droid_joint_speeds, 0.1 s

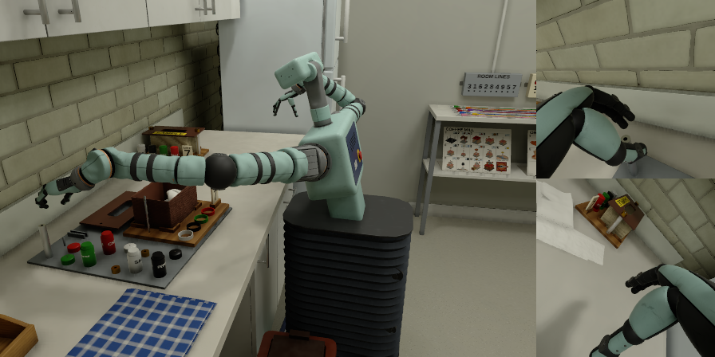R joints -30 83 88 134 137 -111 70, 327 -392 193, 0 0 -100, 100 0 0, 81, tips 13 -10 103, 18 89 104, 3 90 105. L joints 92 87 -76 54 99 -43 70, 701 598 162, 56 -25 -79, -58 -80 -16, 30, tips 12 -18 104, 20 -61 105, 6 -60 105. Torso joints 147. Base. Camera -150 1392 640, 28 -88 -38, -95 -30 -1

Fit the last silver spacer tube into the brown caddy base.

[0.00, -0.01, 0.01, 0.01, 0.01, -0.01, 0.00, 0.00, 0.000, 0.000, 0.000, 0.000, 0.000, 0.000, 0.000, 0.000, 0.000, -0.12, -0.31, -0.10, -0.53, -0.24, 0.25, 0.60, 0.63, 0.000, 0.000, 0.000, 0.000, 0.000, 0.000, 0.000, 0.000, 0.000, 0.000, 0.000, 0.000, 0.00]
